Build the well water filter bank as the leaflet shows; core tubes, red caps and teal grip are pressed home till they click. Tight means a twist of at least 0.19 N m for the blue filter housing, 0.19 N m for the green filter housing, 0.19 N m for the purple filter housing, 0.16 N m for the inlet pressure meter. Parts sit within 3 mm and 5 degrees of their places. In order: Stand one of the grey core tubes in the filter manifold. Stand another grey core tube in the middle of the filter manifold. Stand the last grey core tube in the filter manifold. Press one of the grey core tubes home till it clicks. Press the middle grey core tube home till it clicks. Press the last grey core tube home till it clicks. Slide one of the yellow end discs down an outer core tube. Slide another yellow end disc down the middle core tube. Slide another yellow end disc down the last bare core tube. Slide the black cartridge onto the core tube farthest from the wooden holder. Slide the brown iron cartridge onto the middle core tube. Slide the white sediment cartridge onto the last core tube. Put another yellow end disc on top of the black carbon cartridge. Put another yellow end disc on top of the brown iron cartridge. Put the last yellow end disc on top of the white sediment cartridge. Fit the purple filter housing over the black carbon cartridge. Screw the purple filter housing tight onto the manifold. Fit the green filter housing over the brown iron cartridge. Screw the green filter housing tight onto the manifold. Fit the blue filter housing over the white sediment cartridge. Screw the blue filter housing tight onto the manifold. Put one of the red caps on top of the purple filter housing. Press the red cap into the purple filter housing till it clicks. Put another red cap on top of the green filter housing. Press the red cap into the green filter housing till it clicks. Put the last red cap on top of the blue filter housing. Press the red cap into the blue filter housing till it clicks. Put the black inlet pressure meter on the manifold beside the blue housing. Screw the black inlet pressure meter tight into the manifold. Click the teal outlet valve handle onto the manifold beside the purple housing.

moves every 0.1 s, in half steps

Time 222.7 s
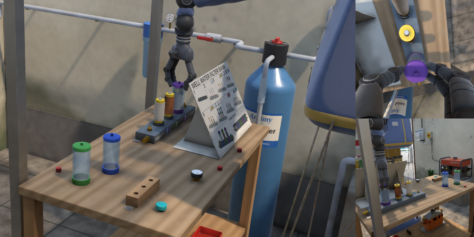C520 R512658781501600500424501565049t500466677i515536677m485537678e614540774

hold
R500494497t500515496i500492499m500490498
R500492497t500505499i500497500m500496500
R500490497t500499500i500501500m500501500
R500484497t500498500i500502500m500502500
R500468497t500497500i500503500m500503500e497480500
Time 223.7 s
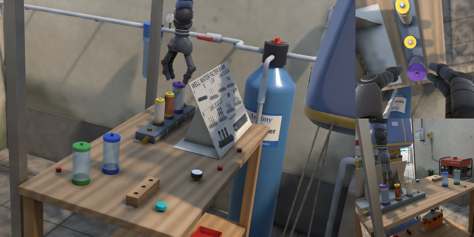C520 R510650777500600500422501563057t500461677i515540677m485541678e611530774

R457488399501478499500e437474481
R453494394500476500500e437490481
R456500392497474500500e439506477
R453496392499472501500e435502473
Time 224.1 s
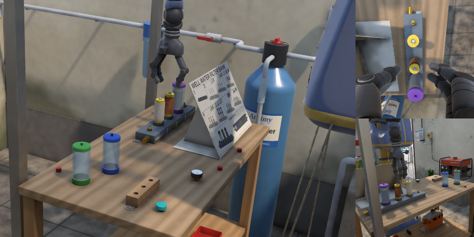C520 R499648753501600500412501547066t500455677i515544677m485543678e598525770

R456500392500470500500e431502471
R454498393500468500500
R454500393500468500500
R454502393500468500500
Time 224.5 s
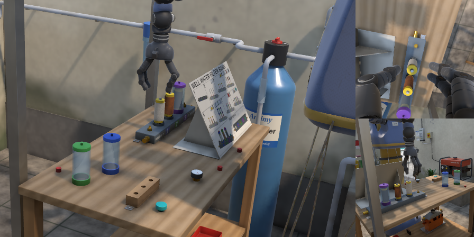C520 R490648734501600500404501528066t500455677i515544677m485543678e583526763

R453500394499466501500e428500460
R455500395499466501500
R455500395499466501500
R454500393500466500500e425508447
